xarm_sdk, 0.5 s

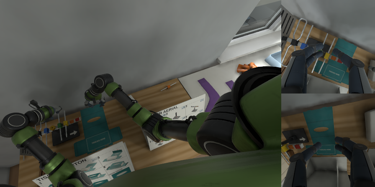R 522 114 962, -1 15 -99, -5 -99 -15, 34, tips 0 -26 146, 12 25 146, -12 25 147. L 517 338 1023, 40 12 -91, 33 -94 2, 24, tips 0 21 145, 12 -20 146, -12 -21 147. Base. Camera 96 -22 1708, 47 -18 -87, -36 -93 0
right.set_servo_cartesian([521.7, 113.7, 962.4, -171.6, 0.7, -2.5])
right.set_gripper_position(230)
right.move_thumb(0.0, -26.1, 145.5)
right.move_index(11.5, 25.0, 146.4)
right.move_middle(-11.5, 25.2, 146.6)
left.set_servo_cartesian([517.1, 338.3, 1023.3, 178.5, -24.7, 20.2])
left.set_gripper_position(161)
left.move_thumb(0.0, 20.7, 145.4)
left.move_index(11.5, -20.1, 146.5)
left.move_middle(-11.5, -20.6, 147.0)
base.move(0.0, 0.0, 0.0)

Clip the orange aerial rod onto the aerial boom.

right.set_servo_cartesian([531.2, -28.8, 943.6, -170.5, 3.4, -18.2])
right.set_gripper_position(233)
right.move_thumb(0.0, -25.8, 145.4)
right.move_index(11.5, 25.1, 146.7)
right.move_middle(-11.5, 25.5, 146.8)
left.set_servo_cartesian([516.9, 337.3, 1023.6, 178.5, -24.8, 20.2])
left.set_gripper_position(163)
left.move_thumb(0.0, 20.3, 145.5)
left.move_index(11.5, -20.3, 146.2)
left.move_middle(-11.5, -20.9, 146.7)
